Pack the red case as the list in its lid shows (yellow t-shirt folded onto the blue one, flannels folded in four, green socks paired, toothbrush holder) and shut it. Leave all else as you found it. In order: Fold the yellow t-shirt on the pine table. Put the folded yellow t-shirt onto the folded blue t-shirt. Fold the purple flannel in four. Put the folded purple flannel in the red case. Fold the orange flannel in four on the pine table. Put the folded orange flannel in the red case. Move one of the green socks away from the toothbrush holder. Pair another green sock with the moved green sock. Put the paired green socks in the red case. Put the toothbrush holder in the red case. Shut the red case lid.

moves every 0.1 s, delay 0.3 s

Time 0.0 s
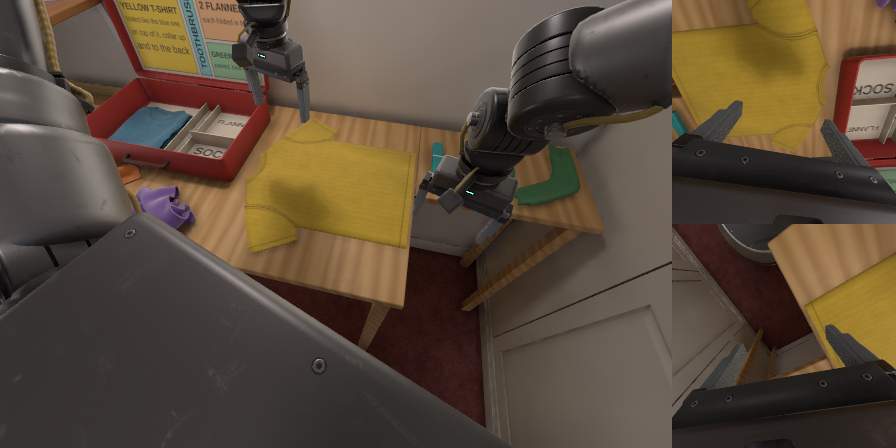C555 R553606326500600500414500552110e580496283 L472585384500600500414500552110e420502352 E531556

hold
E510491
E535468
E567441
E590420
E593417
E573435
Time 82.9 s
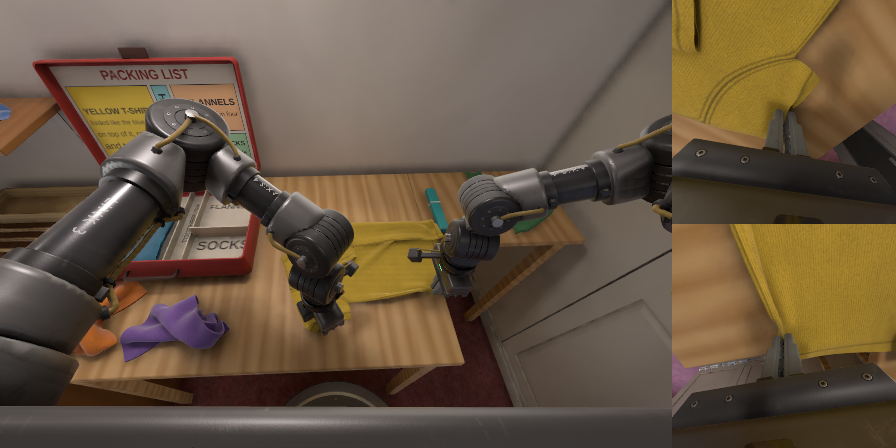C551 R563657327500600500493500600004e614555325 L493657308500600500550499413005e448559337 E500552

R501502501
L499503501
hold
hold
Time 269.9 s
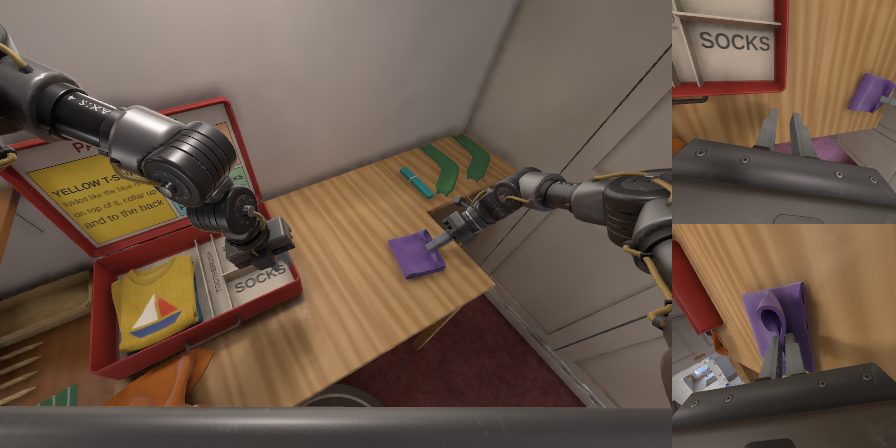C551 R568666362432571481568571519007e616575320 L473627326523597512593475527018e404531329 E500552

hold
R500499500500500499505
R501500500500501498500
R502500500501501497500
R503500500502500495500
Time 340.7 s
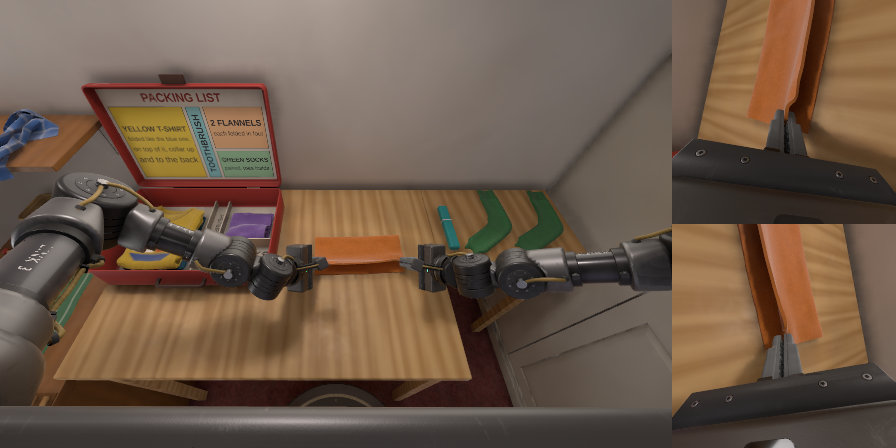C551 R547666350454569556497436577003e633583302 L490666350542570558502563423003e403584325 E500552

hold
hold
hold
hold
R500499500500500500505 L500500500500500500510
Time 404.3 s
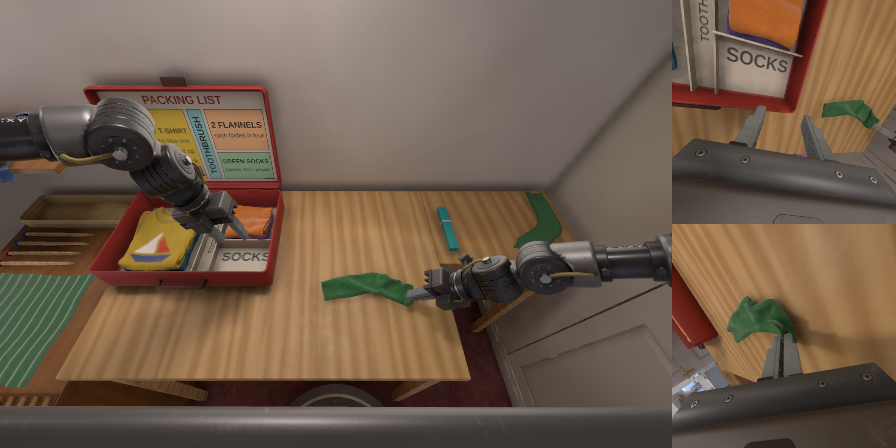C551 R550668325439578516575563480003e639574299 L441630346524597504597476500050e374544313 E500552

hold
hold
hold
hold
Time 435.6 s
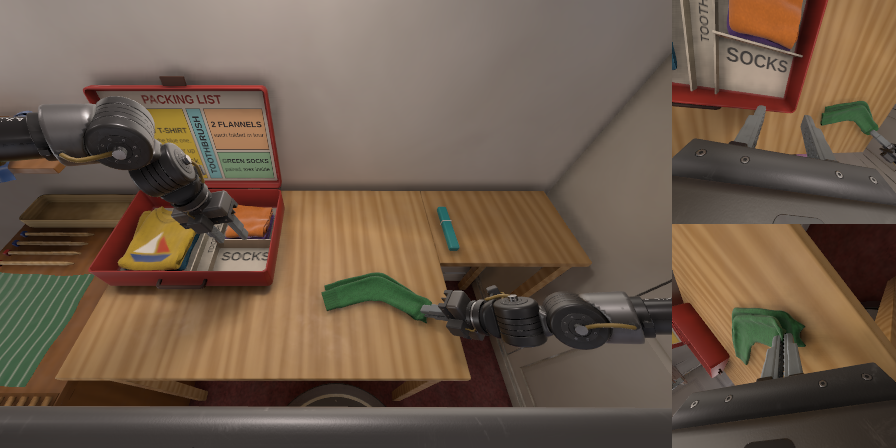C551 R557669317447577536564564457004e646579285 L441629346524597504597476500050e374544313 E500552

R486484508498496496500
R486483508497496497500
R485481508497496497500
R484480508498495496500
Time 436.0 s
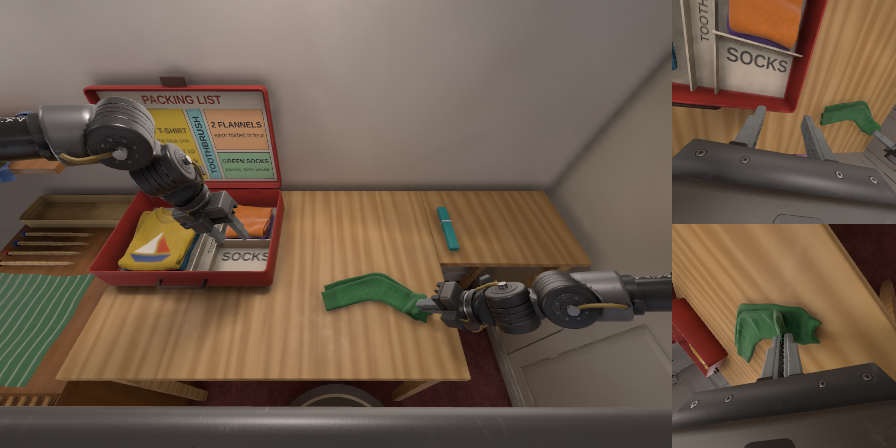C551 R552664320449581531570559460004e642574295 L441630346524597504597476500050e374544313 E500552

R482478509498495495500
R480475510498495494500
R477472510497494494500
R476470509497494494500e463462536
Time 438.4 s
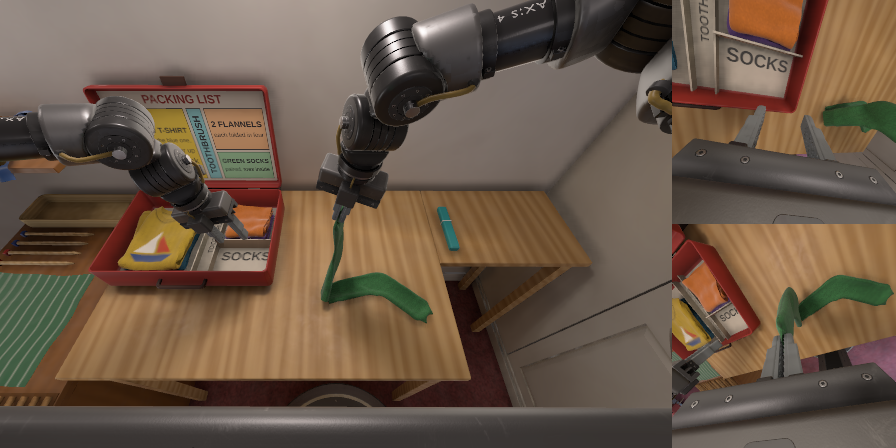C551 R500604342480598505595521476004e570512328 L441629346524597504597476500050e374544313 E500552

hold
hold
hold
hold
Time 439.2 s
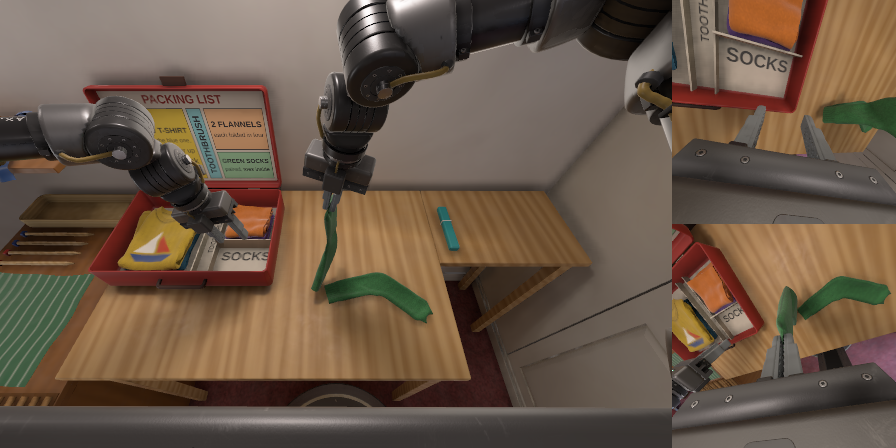C551 R497601344483598504595518476004e566511328 L441629346524597504597476500050e374544313 E500552

hold
hold
hold
hold
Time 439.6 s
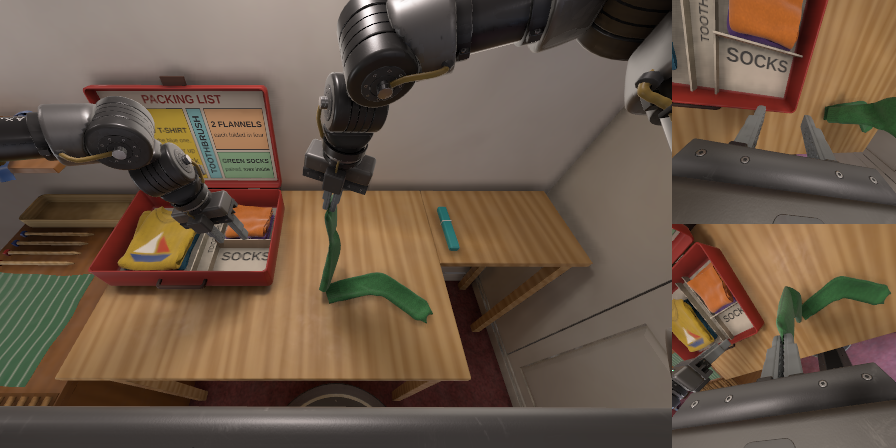C551 R497601344483598504595518476004e566511328 L441629346524597504597476500050e374544313 E500552

hold
hold
hold
hold
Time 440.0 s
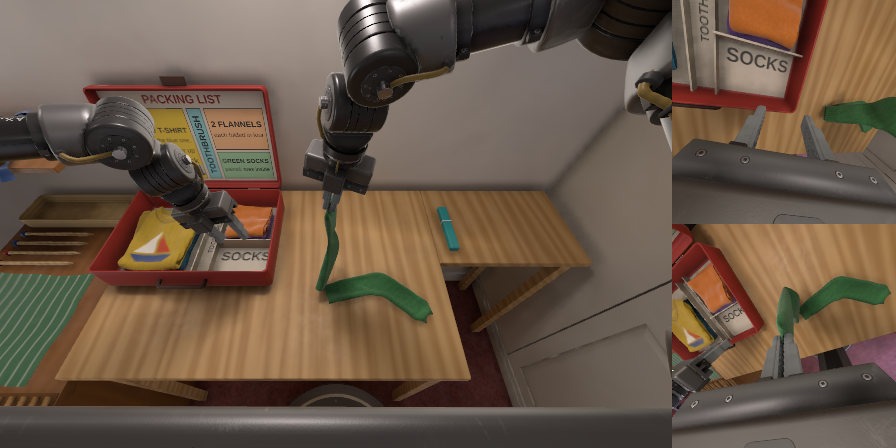C551 R497601344483598504595518476004e567511328 L441629346524597504597476500050e374544313 E500552

hold
hold
hold
hold
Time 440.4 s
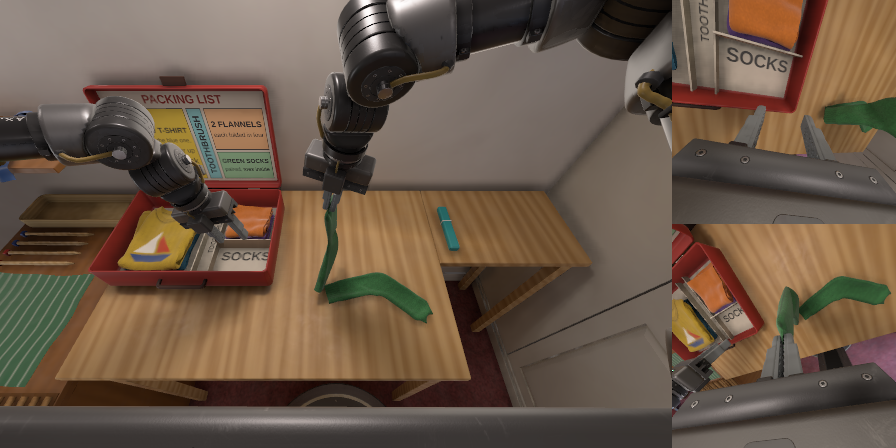C551 R497601344483598504595518476004e566511328 L441629346524597504597476500050e374544313 E500552

hold
hold
hold
hold
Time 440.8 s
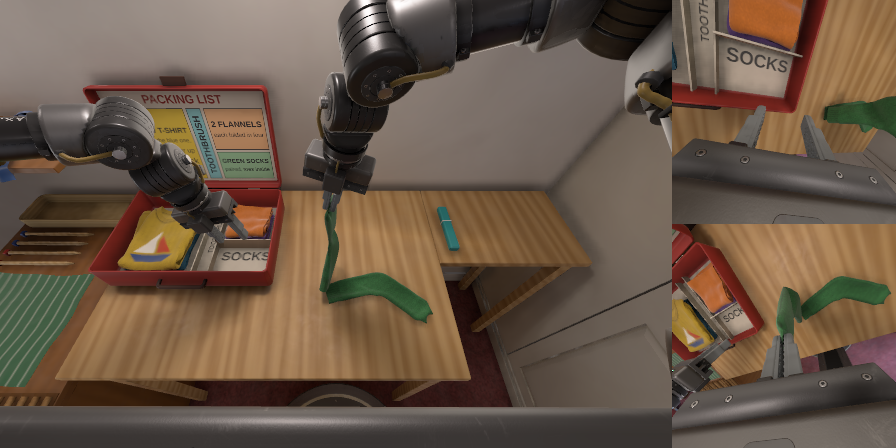C551 R497601344483598504595518476004e566511328 L441629346524597504597476500050e374544313 E500552

hold
hold
hold
hold
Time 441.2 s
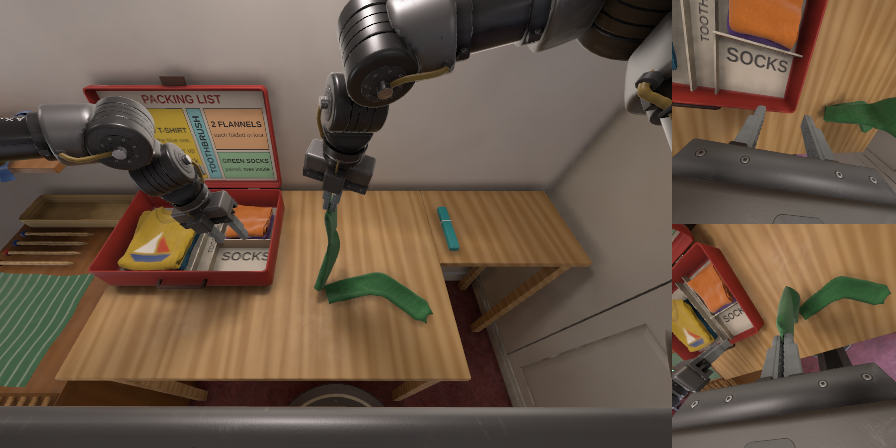C551 R497601344483598504595518476004e566511328 L441629346524597504597476500050e374544313 E500552

hold
R500500500500500499500
hold
hold
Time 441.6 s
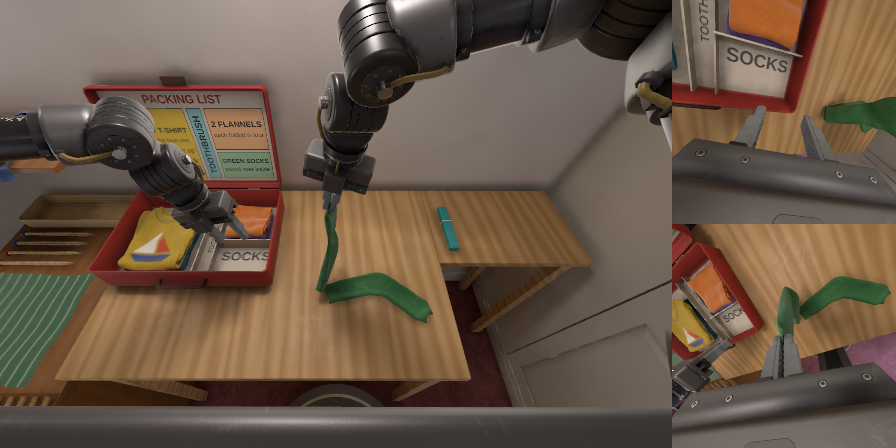C551 R497601344483598504595518476004e566511328 L441629346524597504597476500050e374544313 E500552

hold
hold
hold
hold
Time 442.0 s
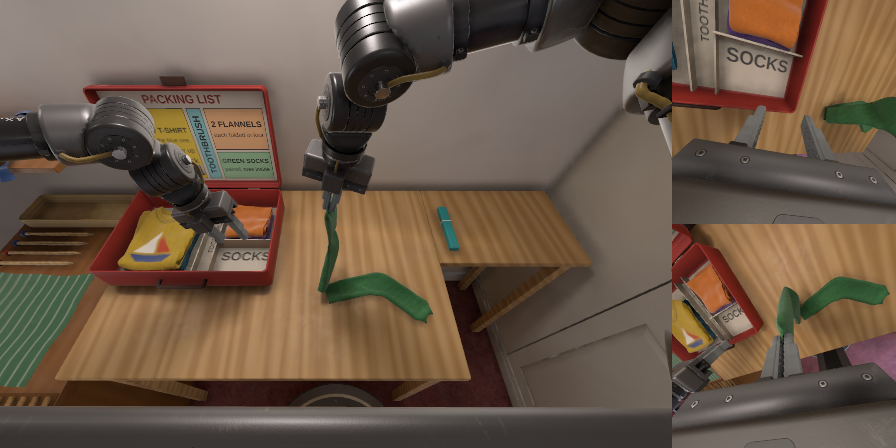C551 R497601345484599504596517476004e566511328 L441629346524597504597476500050e374544313 E500552

hold
hold
R500501500
R500502500
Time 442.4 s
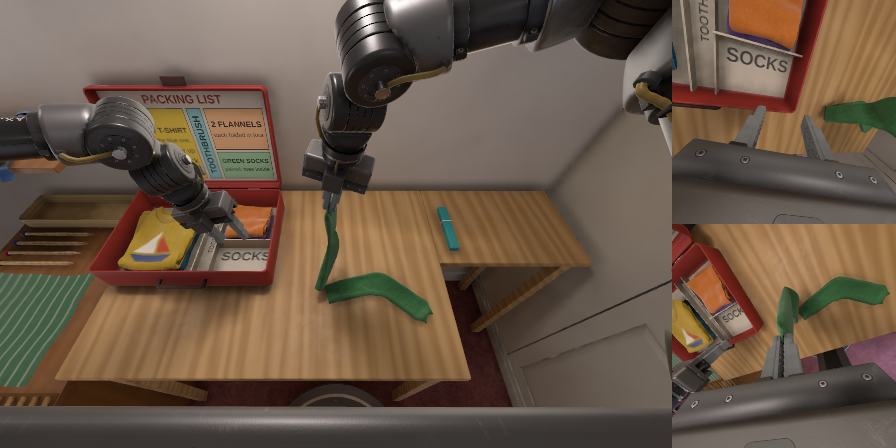C551 R497601344484599504596517476004e566511328 L441629346524597504597476500050e374544313 E500552

R501504500500499500500
R501505499
R501505499
R501505499
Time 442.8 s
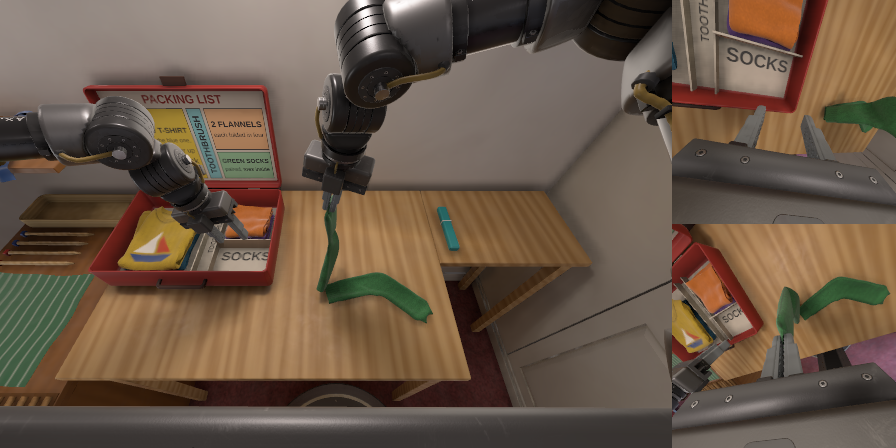C551 R497602345484599504596517476004e566511328 L441629346524597504597476500050e374544313 E500552

R502506499
R503507499500500501500
R505507499
R507507499501500502500
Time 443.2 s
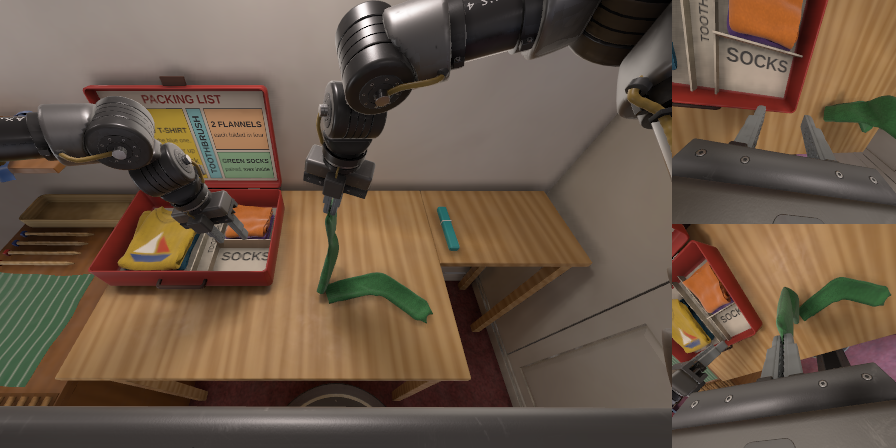C551 R498604344484599504596517477004e566513329 L441629346524597504597476500050e374544313 E500552

R509507498501500502500
R511507497501500503500
R515507495501500503500
R518506495501500503500
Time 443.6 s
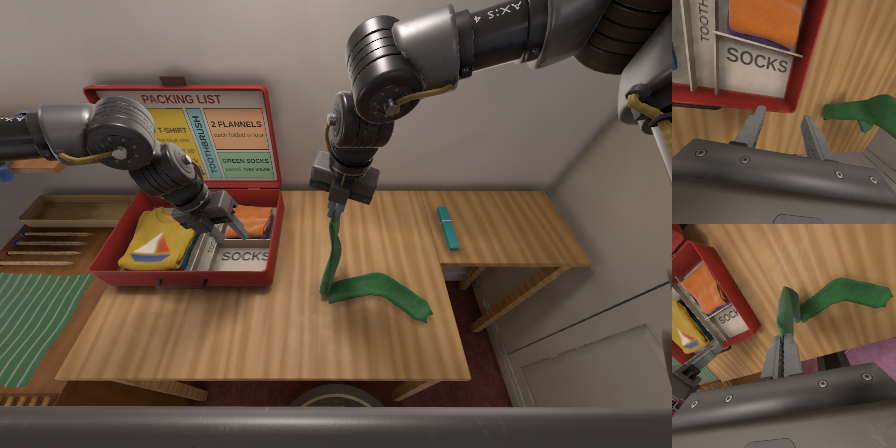C551 R501607344481598505595519477004e570515330 L441629346524597504597476500050e374544313 E500552

R519507495500500503500e524505499
R519508495500500503500e524505498
R519510495501501503500e525507498
R519511495501501504500
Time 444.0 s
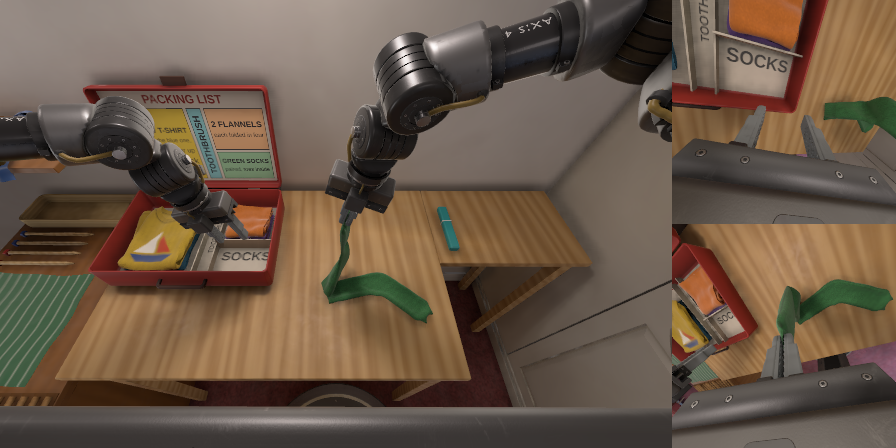C551 R507610342477597506594524477004e579518330 L441629346524597504597476500050e374544313 E500552

R519513495501501504500
R520516495501502504500
R520518494501502504500
R520518494501502504500
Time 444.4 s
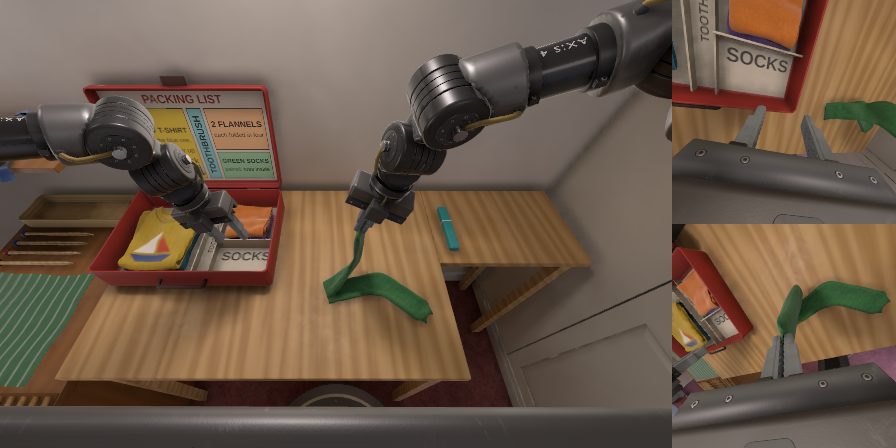C551 R515615340472596508593529476004e591522329 L441629346524597504597476500050e374544313 E500552

R519519494501502504500
R519520494501502504500
R519521494502503504500
R519521493502504505500e526522491
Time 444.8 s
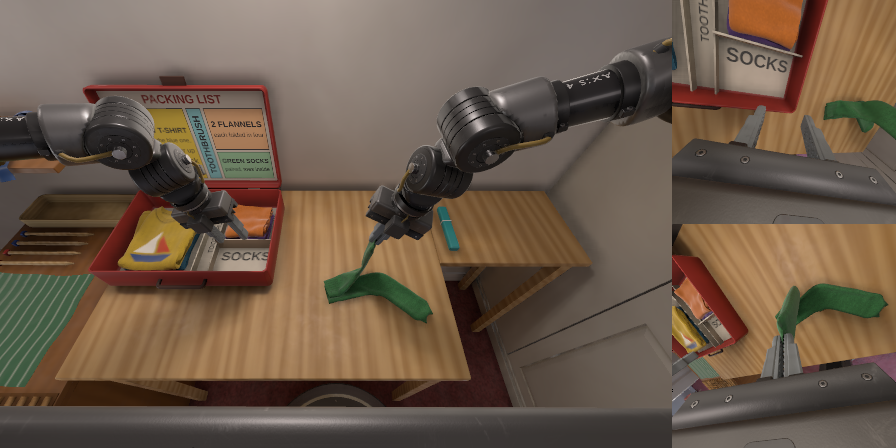C551 R523622338467594510590535474004e602530327 L441629346524597504597476500050e374544313 E500552

R519523492502505505500
R519524492502505505500
R519525491502505504500
R518524491502505504500
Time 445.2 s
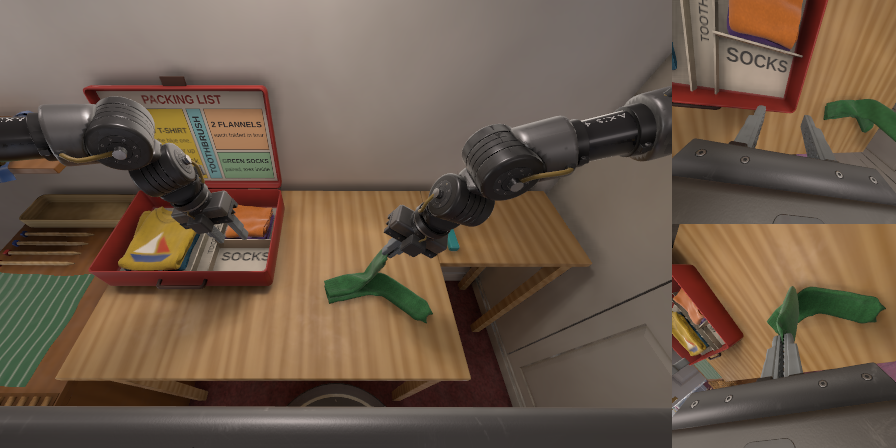C551 R531632335461591514586541470004e613540324 L441630346524597504597476500050e374544313 E500552

R517524491501504505500
R516523491501504505500
R516522491502505504500
R515522491503505504500
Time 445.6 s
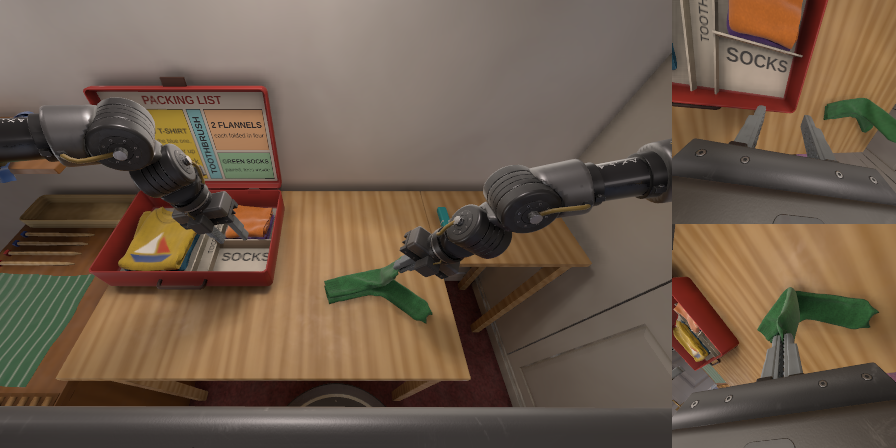C551 R539642331457588519581547465004e625553317 L441630346524597504597476500050e374544313 E500552

R514521491502504504500
R513521491502504504500e518522477
R513520491502504504500e515519478
R513519491502504504500
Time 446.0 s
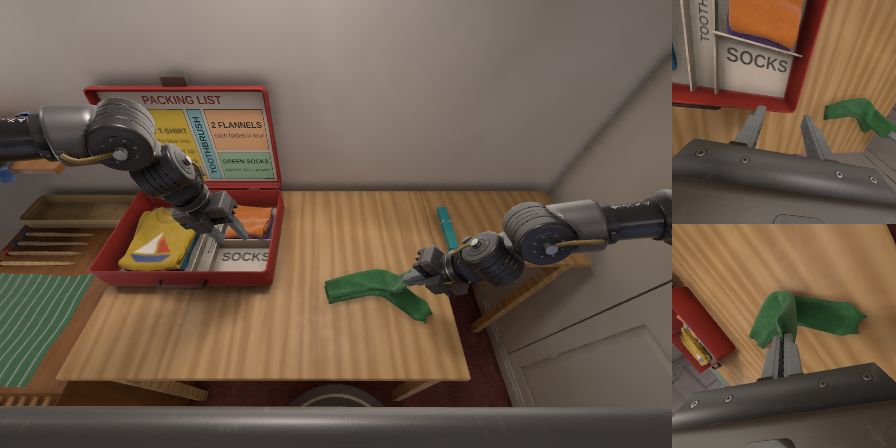C551 R545652328453585524576553462004e634564307 L441630346524597504597476500050e374544313 E500552

R512517491502504504500
R511516491503505504500
R510515491502504503500
R510514491502503502500
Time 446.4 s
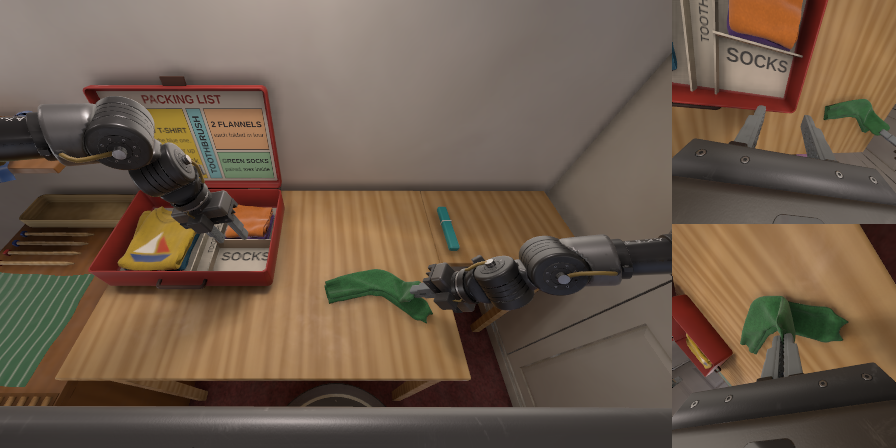C551 R550659324450582529570558459004e641571298 L441629346524597504597476500050e374544313 E500552

R508512492502503502500
R508512491501504502500
R507510491501504502500
R507509492502503502500
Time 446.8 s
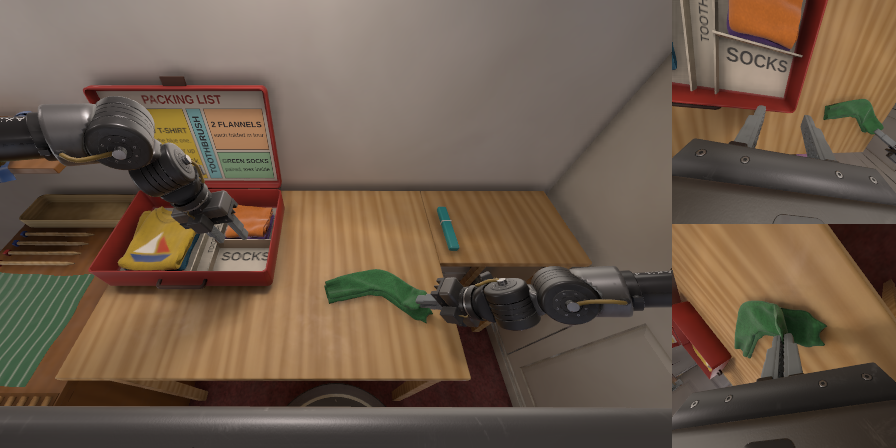C551 R554665320449579534566561457004e645577290 L441629346524597504597476500050e374544313 E500552

R504505495
R502502498500501501500
R500500500
R500500500500500500500
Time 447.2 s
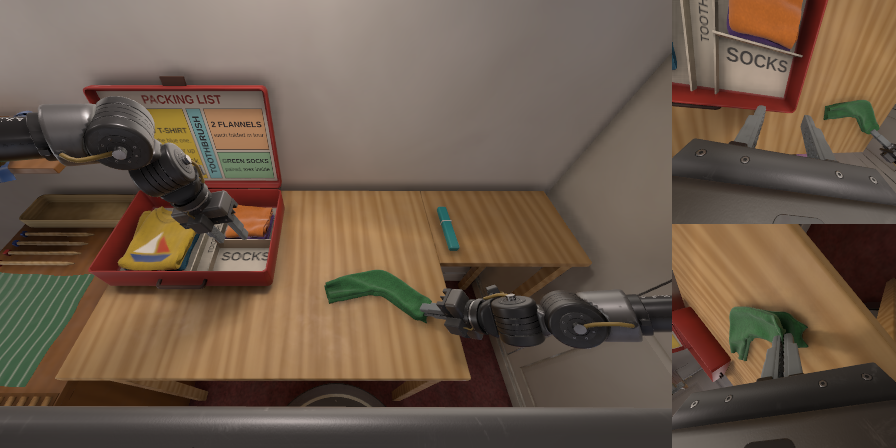C551 R557669317449577538563564456004e646580285 L441629346524597504597476500050e374544314 E500552

hold
hold
R499500498
R498500497500500500506
R498500498
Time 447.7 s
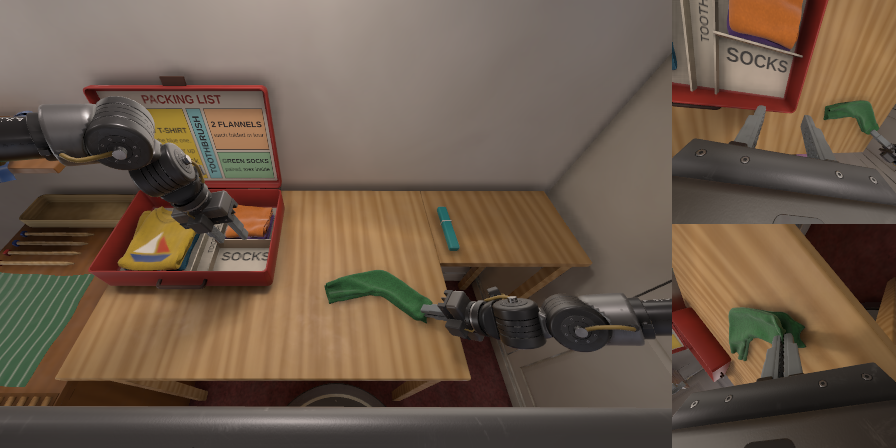C551 R557669317448577538562564455004e647580285 L441629346524597504597476500050e374544313 E500552

R498499500500500500515
hold
R499499501
hold
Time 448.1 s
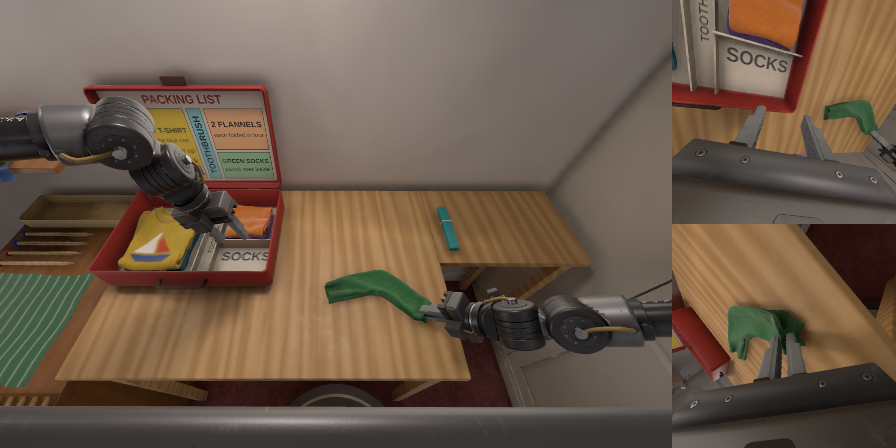C551 R556669317448577538563564455016e646580285 L441629346524597504597476500050e374544313 E500552

hold
R501498499
R502496498
R505494496
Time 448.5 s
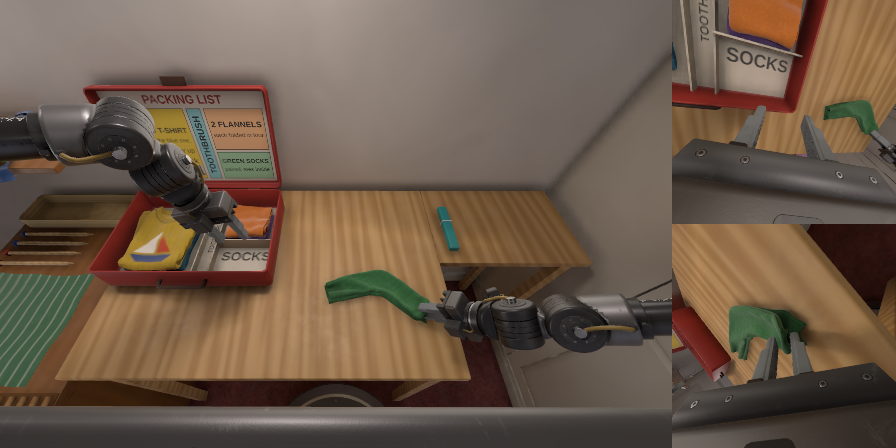C551 R556669317448577538563564455019e646580285 L441629346524597504597476500050e374544313 E500552

R506492495
R507491495
R507490495
R505491496
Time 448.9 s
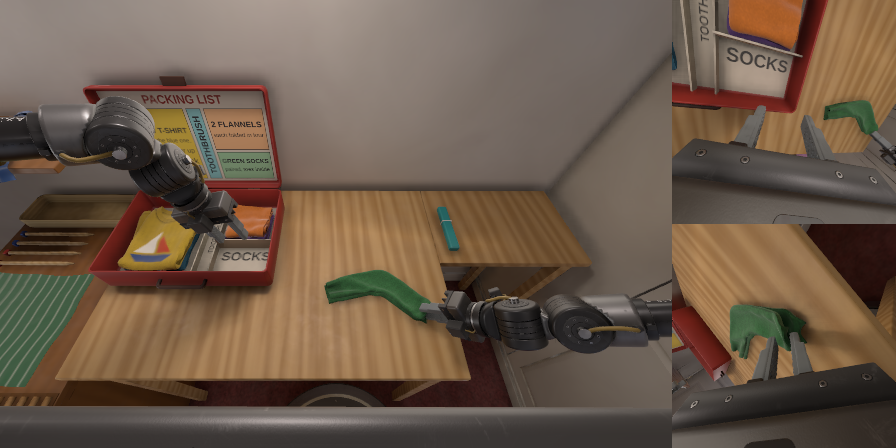C551 R558667316448577538563564455019e648578283 L441629346524597504597476500050e374544313 E500552

R503492497499500499507
R501494498496500495500
R500494500492501491513
R499495501490501488500
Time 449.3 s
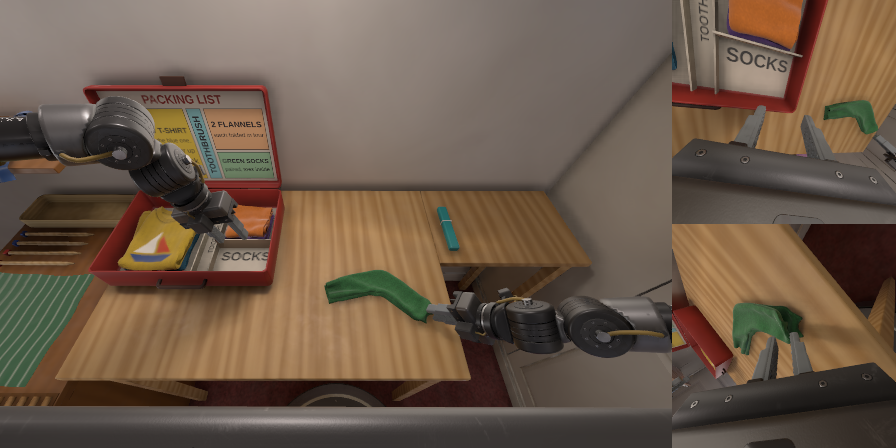C551 R560663314449577538563564455019e650575280 L441629346524597504597476500050e374544313 E500552

R500496501490501487505
R500496501490501487500e473485546
R500496501490501487506
R500496501490502487500
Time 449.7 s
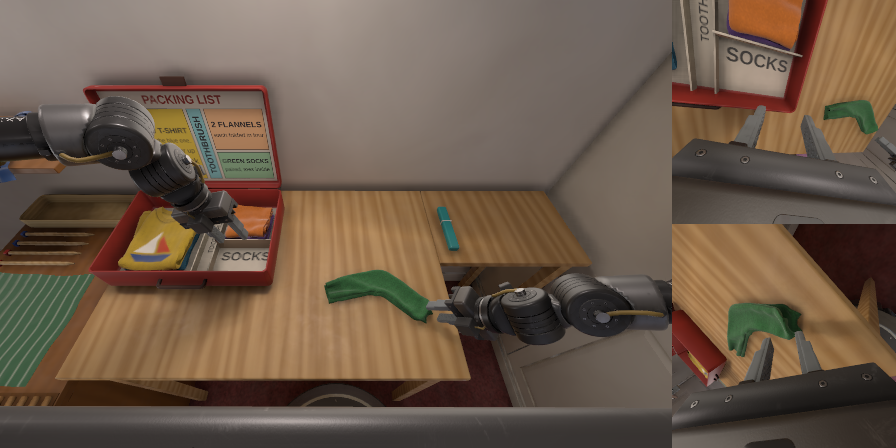C551 R560661314459586530569550449037e645570292 L441629346524597504597476500050e374544313 E500552

R499497502490502486506
R499497503490501486500e453480546
R499498503490501487500e458488535
R499498501494501491500
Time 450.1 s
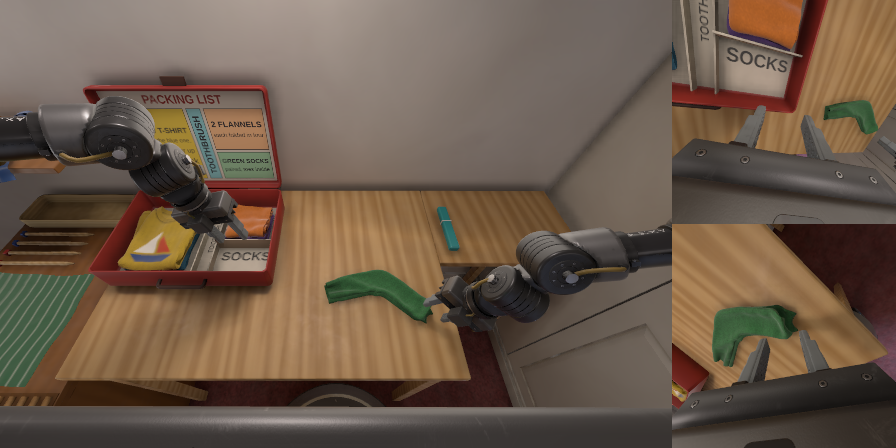C551 R560659314476595518575530441048e630562312 L441629346524597504597476500050e373544313 E500552

R500499500
hold
hold
R499508501499500500500
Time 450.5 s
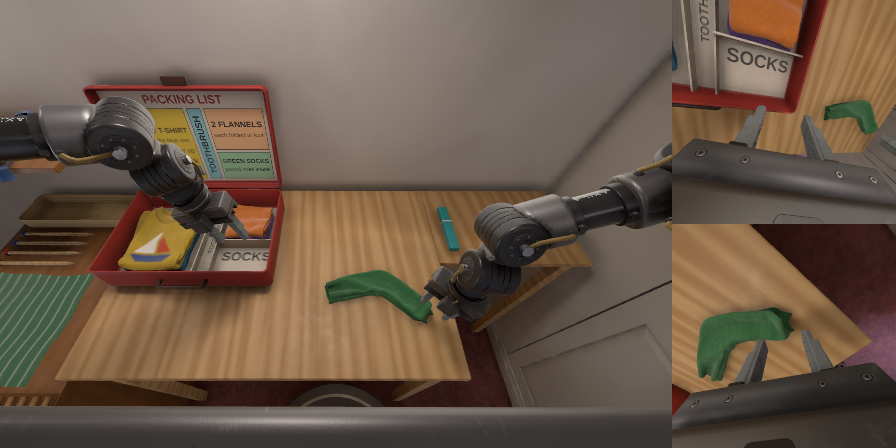C551 R560658315490599508578512438049e619559321 L441630346524597504597476500050e374544313 E500552

R497516502499501499503
R497519503499501499500
R498518503499501499504
R499516502
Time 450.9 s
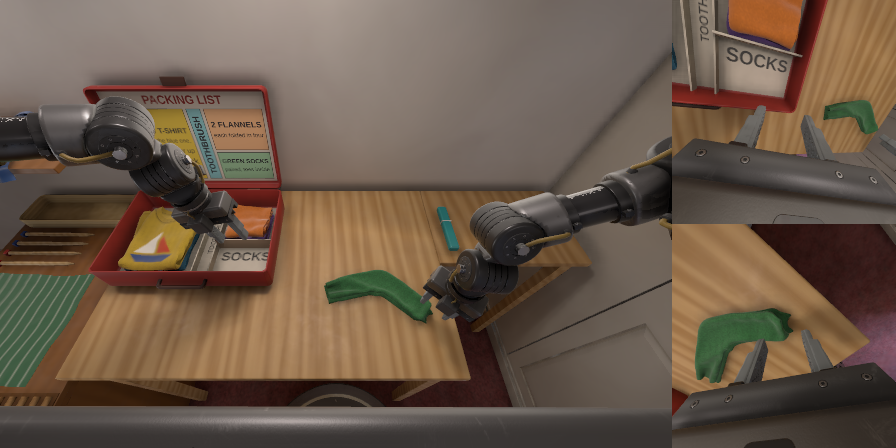C551 R559660315491599507578512438049e618562322 L441629346524597504597476500050e374544314 E500552

R498514501499501500500
R499511501499501499500
R499510501
R500508501
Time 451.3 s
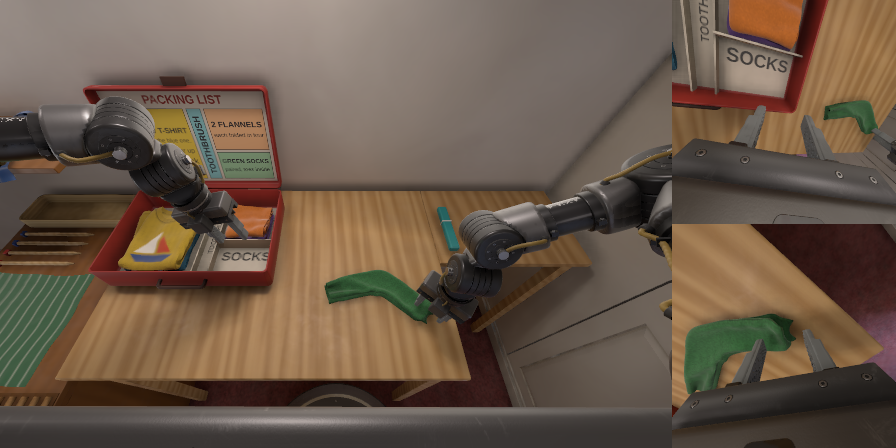C551 R558668316492600506577510437053e616567322 L441629346524597504597476500050e374544313 E500552

R500507500
R500506499
R500505499
R500504500
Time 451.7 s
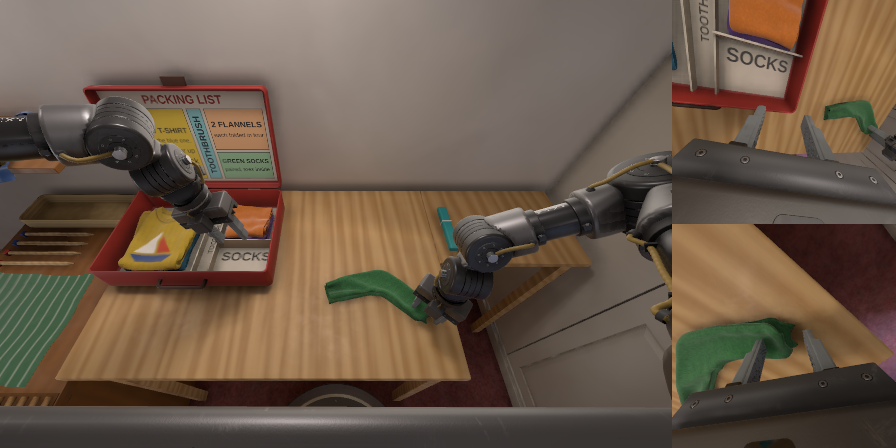C551 R558672317493600505577508436053e615570322 L441630346524597504597476500050e374544313 E500552

hold
R500501500
hold
hold
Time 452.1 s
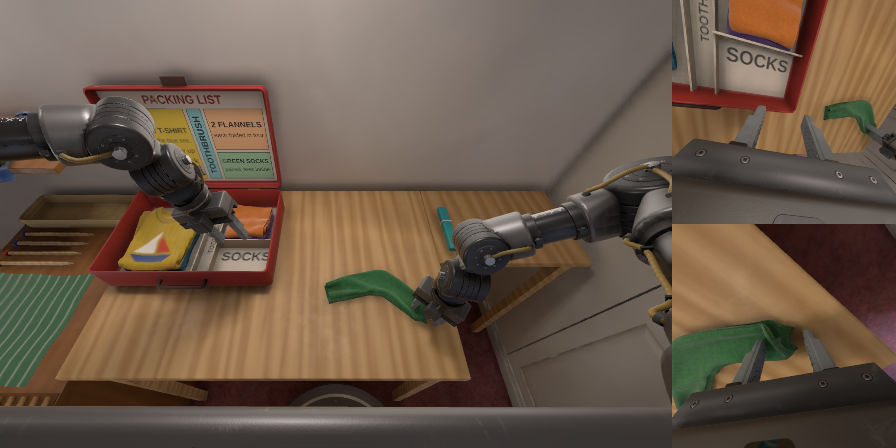C551 R558674316493600505577509436053e615571322 L441629346524597504597476500050e374544313 E500552

R499500501500501500497
R499500503501501500492
R498500503
R498500502501500501491
R497500502501500502500
R497500502502500502494
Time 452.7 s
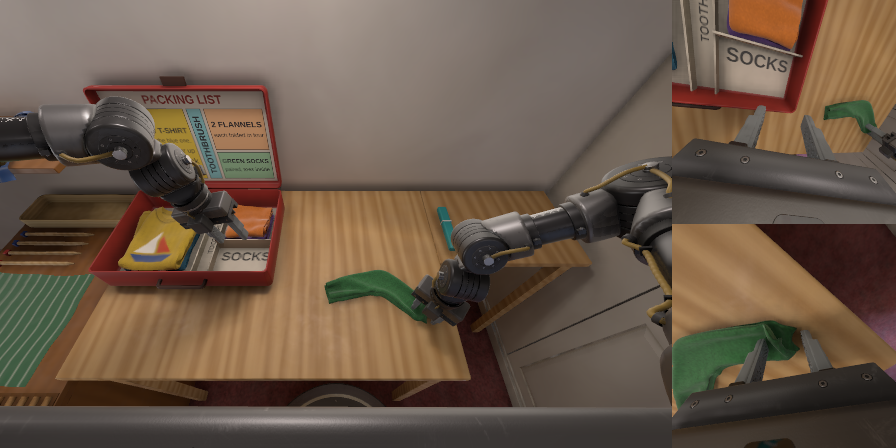C551 R558674317493600506576509436045e614571322 L441629346524597504597476500050e374544313 E500552

R497500502502500502500
R498500502502500502493
R497500503502500503500
R497500502502500502494
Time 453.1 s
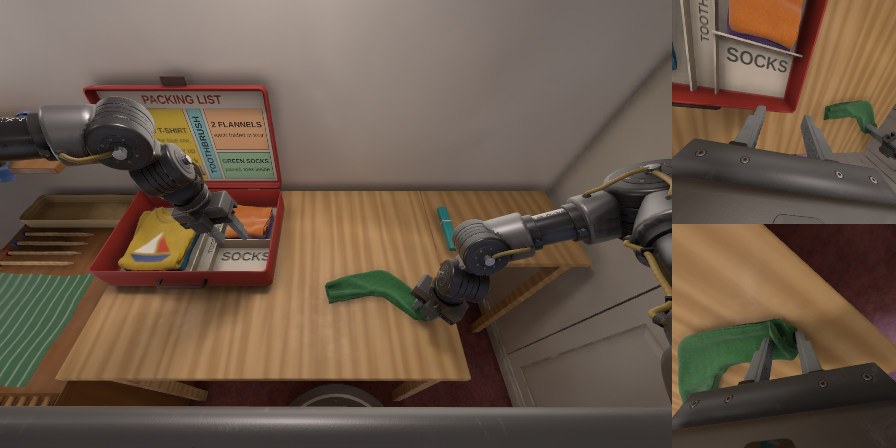C551 R556674318491599508576513436033e616572321 L441629346524597504597476500050e374544313 E500552

R498500502
R497500502500500500494
R497500503498500499500
R497499503497500497493
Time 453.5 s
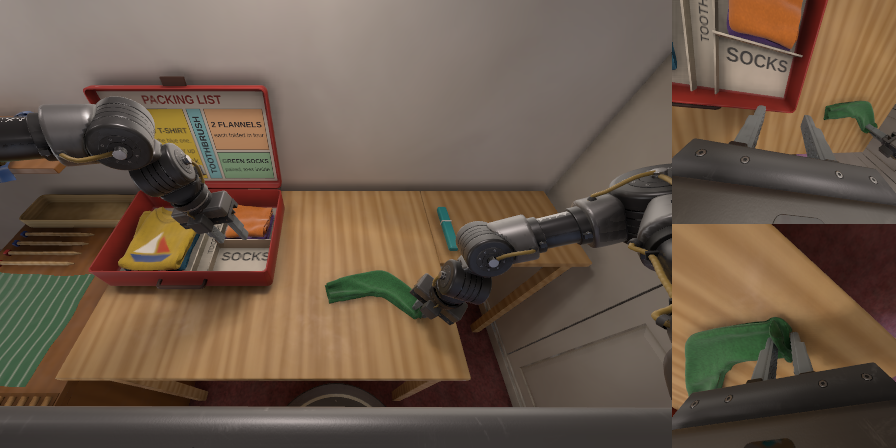C551 R555674319488599511575516436020e617573320 L441629346524597504597476500050e374544314 E500552

R497499502496500495493
R497499502495500493500
R498500502496500495500
hold
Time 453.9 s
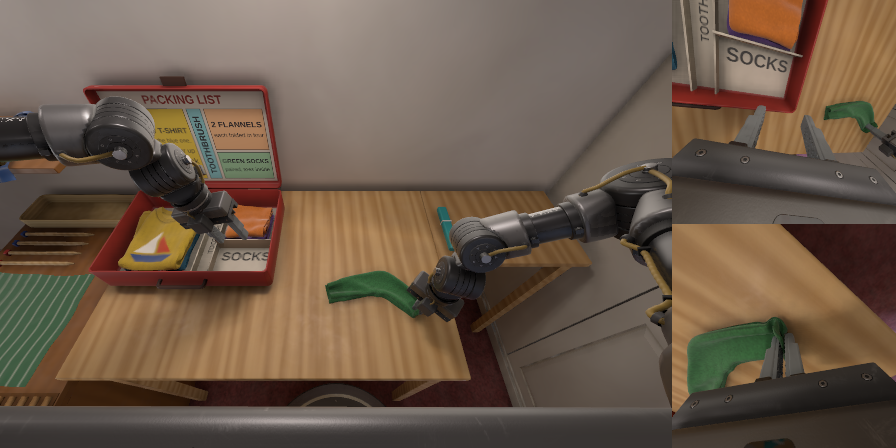C551 R554673320492599507576511436006e612571323 L441629346524597504597476500050e374544313 E500552

R501500500500500500490
hold
hold
hold
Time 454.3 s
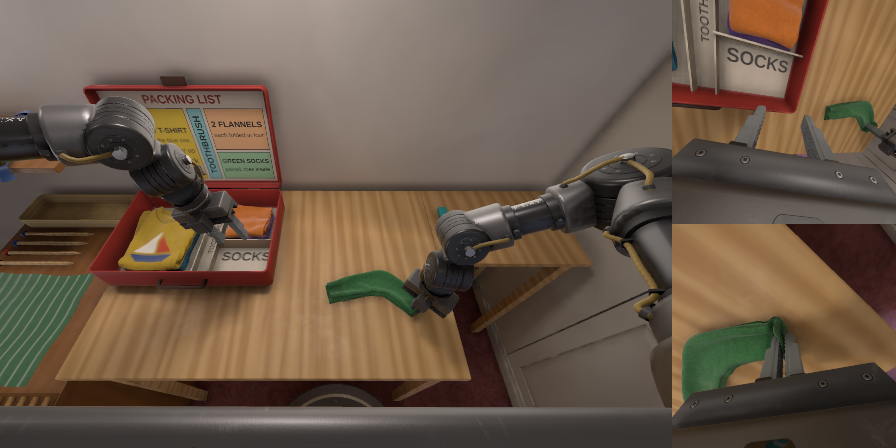C551 R554673321496600504576505435005e608571326 L441630346524597504597476500050e374544313 E500552

hold
R499496500
R499491500500499499500
R498489501499498499500
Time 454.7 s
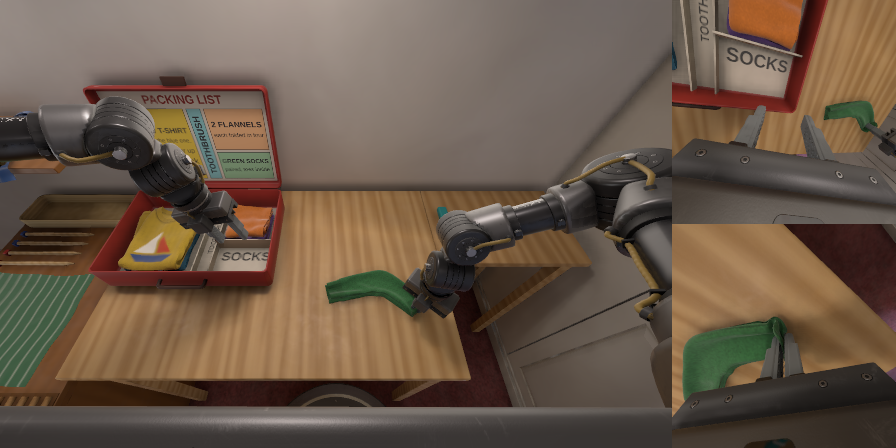C551 R554673321496600504576506435005e608571326 L441629346524597504597476500050e374544313 E500552

R496489501
R496490502500499500500
R496491502500499500500
R496491503498498498500
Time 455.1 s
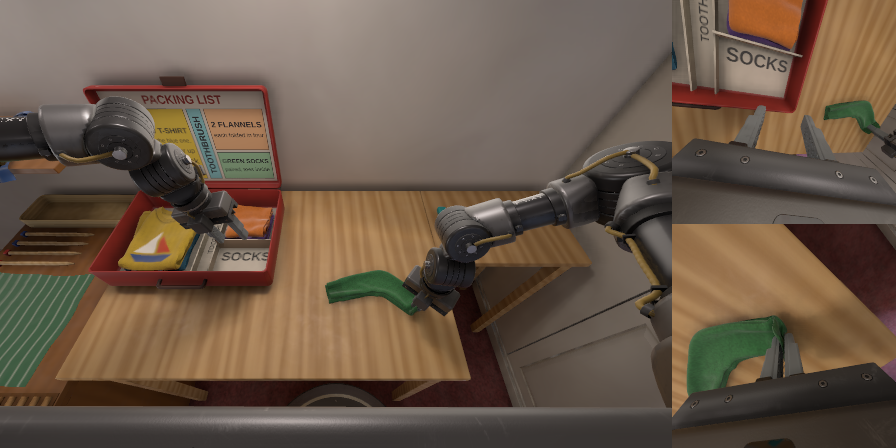C551 R553669321496600503577505437005e607567327 L441629346524597504597476500050e374544313 E500552

R495491504497497496500
R494491506497496495500
R493492507497497495500e480488510
R492493507496497495500e478488510
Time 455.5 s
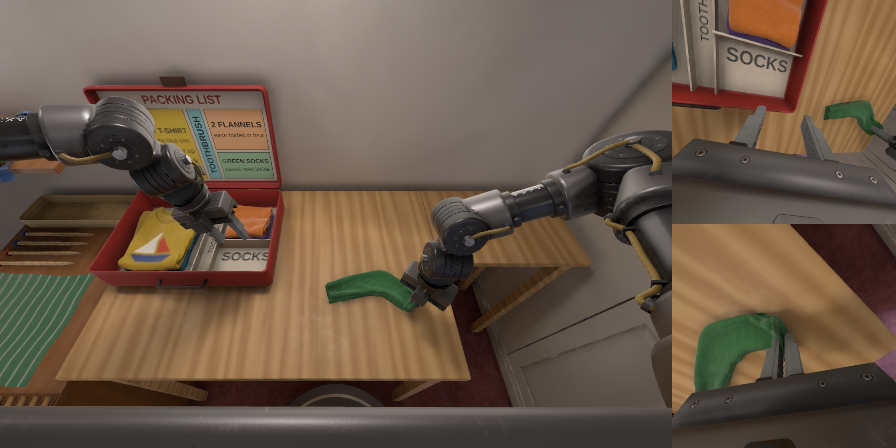C551 R551665322499600501579502439005e603564329 L441629346524597504597476500050e373544313 E500552

R492494507496497495500
R492495507496496495500
R491496507496496495500
R491497507496496494500
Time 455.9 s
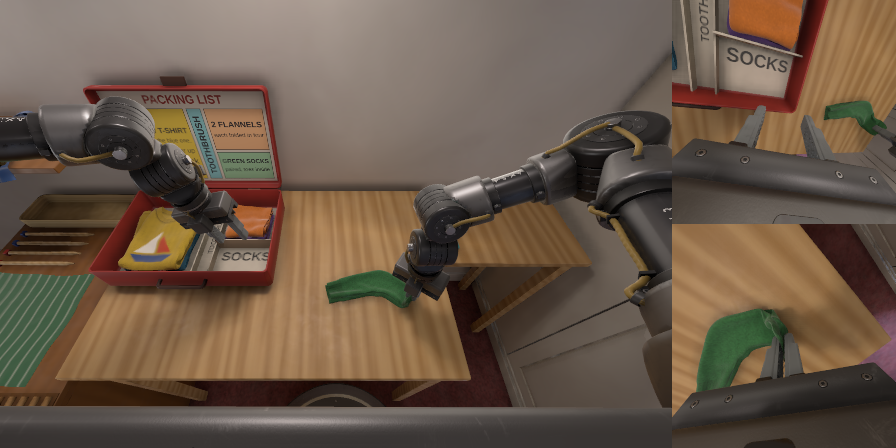C551 R548662325506600496581493442005e595560333 L441629346524597504597476500050e374544313 E500552

R490497507496496493500
R490498507496496493500
R490499506497496494500
R490500505497495494500
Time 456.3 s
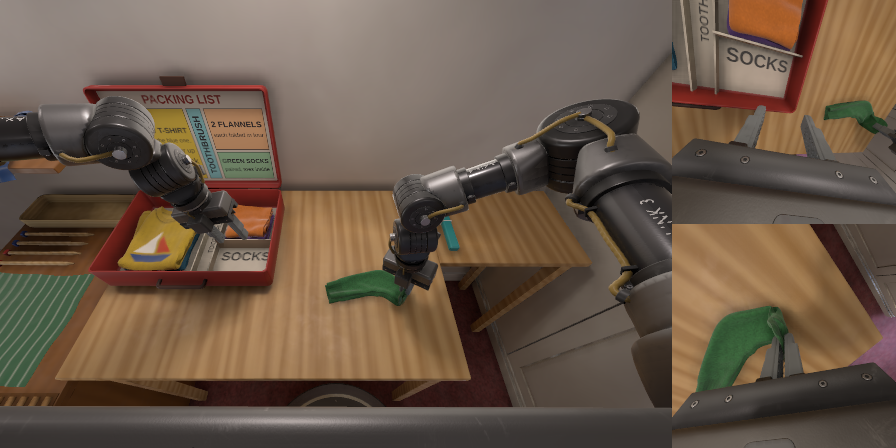C551 R544661328514599491584483448005e584558336 L441629346524597504597476500050e374544313 E500552

R490501504496495493500
R490503504496495492500e465499501
R490504504497495493500e463499501
R491504503497495493500e465499499
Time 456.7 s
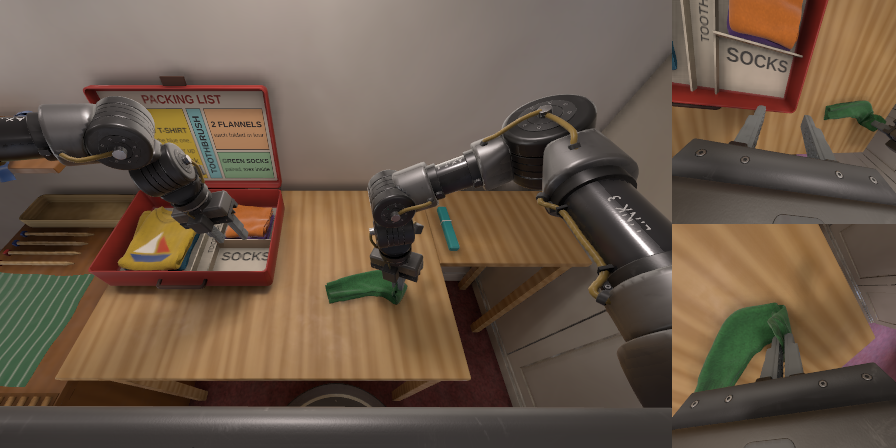C551 R540661330524596487585473454005e572558337 L441629346524597504597476500050e374544313 E500552

R492505503496496493500e464502498
R493506503497497493500
R494505503498497494500
R495506502498498495500
